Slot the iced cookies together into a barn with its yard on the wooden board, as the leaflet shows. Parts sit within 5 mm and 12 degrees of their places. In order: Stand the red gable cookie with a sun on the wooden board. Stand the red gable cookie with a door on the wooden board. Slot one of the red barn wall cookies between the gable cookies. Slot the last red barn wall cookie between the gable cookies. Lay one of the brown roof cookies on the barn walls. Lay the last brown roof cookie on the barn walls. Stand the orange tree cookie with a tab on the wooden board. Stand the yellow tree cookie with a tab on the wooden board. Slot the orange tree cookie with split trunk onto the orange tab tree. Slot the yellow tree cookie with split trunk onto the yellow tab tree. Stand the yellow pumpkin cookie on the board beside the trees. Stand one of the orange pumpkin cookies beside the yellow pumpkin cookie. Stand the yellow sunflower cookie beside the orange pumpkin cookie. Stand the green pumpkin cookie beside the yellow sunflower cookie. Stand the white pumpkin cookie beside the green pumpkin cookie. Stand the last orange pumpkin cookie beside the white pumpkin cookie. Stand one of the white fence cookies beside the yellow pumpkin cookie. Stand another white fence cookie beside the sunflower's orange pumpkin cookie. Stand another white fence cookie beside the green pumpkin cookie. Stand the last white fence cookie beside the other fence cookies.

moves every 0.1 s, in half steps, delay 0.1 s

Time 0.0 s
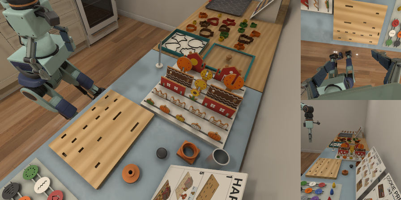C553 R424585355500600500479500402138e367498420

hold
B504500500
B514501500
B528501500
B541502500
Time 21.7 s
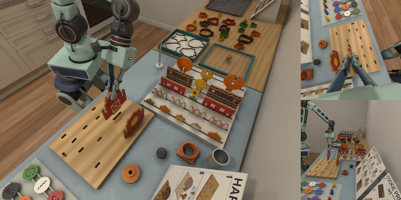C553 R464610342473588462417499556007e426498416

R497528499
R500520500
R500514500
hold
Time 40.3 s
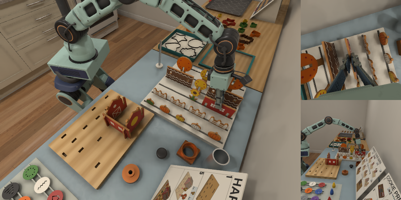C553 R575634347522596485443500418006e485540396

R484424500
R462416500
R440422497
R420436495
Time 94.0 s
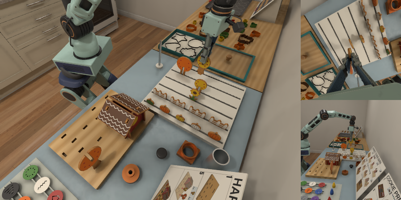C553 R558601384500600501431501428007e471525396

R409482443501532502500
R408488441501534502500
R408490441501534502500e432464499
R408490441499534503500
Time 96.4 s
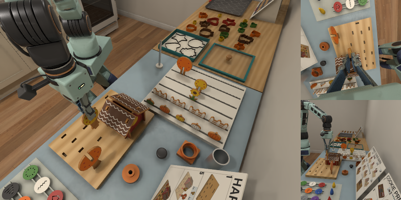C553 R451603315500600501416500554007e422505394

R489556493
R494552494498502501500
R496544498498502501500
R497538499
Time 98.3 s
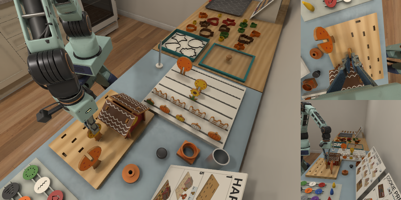C553 R449624314500600500417500556007e424509386

R500508500e491502494
R500508500e492502495
R498508501
R500508500
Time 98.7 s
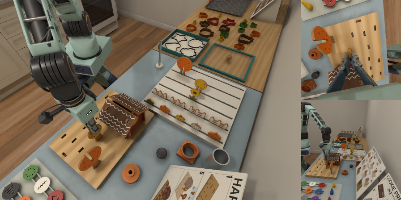C553 R448626314500600500417500556007e423510384

R500506500
hold
R502500499500502500505
hold
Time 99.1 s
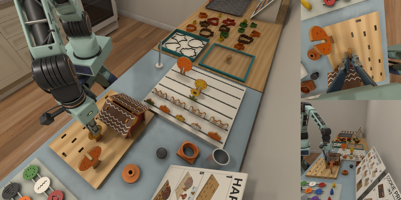C553 R448627314500600500417500556007e423510384

R500500500
hold
hold
hold
R500484500500498500510
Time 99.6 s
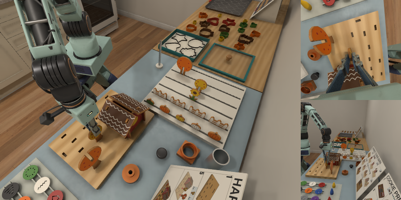C553 R449627314500600500418500557012e423510384

R500464500
R501440502
R508424509500498500500
R530428533500486500500
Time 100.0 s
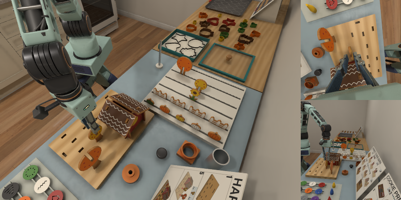C553 R449618314500600500417500556022e422508387

R553442557500474500500
R567466572502468499500
R572482576503466501500
R576492578501464502500
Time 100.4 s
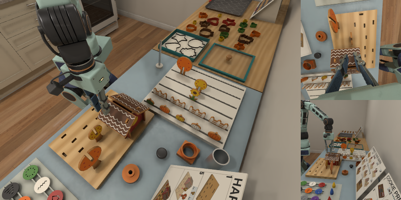C553 R460607327501600500408501539022e423503398

R577498580500464500500
R574500579502464499500
R573500577502464499500
R573502577502464499500
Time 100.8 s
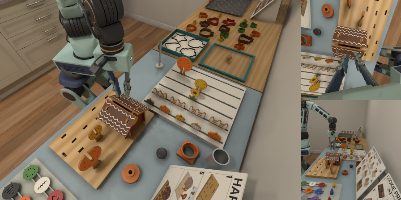C553 R475606342500600500401500516022e426501406

R574502579502462499500
R574500579502462499500
R573502577500464500500e512502500
R574502579500464500500
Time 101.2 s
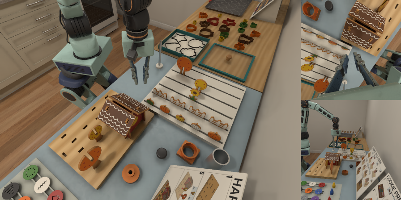C553 R491606359500600500401500488022e428500410

R574500576502464499500
R576500578502464499500
R576502578502464499500
R573502577502464499500
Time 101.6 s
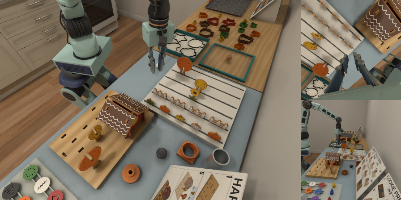C553 R509607378499600500409500459022e433501409

R573500577502464499500
R571500574501466497500
R570502572501468497500
R565504568502470499500
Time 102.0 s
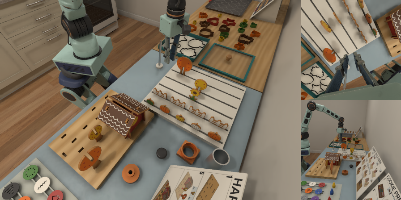C553 R523607393500600500421500438022e442504406

R559508562502472499500
R553510557499474498500e545522489
R547514551499476498500
R535518538502482499500
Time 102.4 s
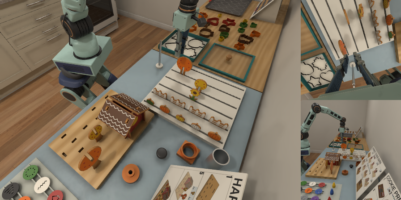C553 R537608408500600500438500422022e452509404

R521520523502490499500
R511512510
hold
hold
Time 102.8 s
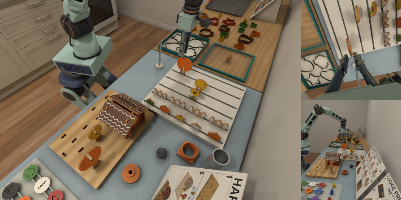C553 R541612412500600501443501418022e458512403

hold
hold
R500510500
R500522500
R500536500498500501500
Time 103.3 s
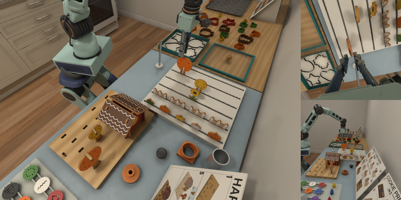C553 R541612412500600501443501418022e458512403

R500544500
R501538502
R500528500
hold
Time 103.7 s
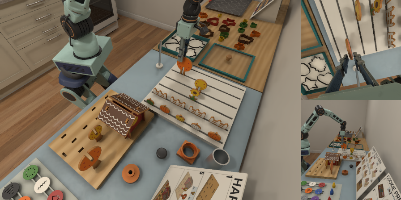C553 R541620412499600500443500418022e461515402

R500504500
R500500500
R500500500500500500485
hold
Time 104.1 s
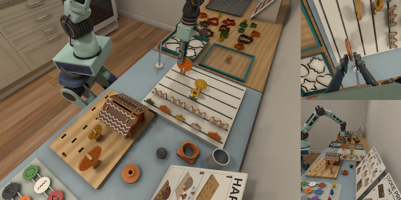C553 R541622412500600500443500418022e462515402

hold
hold
hold
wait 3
R500484500
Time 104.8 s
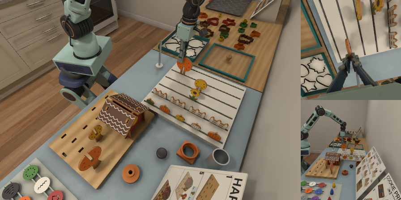C553 R541622412500600500443500418007e462515402

R499468498
R498446497
R496432493
R484418482
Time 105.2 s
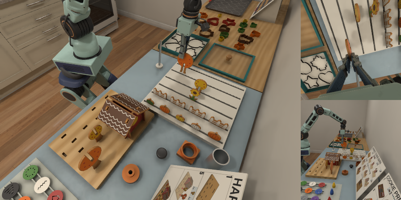C553 R541614412500600500443500418007e460513403

R471414464e450474502
R455424445
R446442430
R438460421
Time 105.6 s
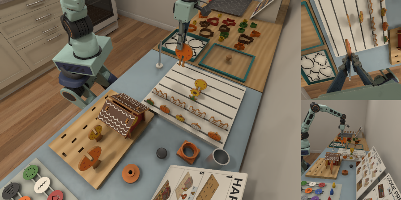C553 R534597403500600500443500418007e449507405

R436474417
R434482414
R435488416
R434490414
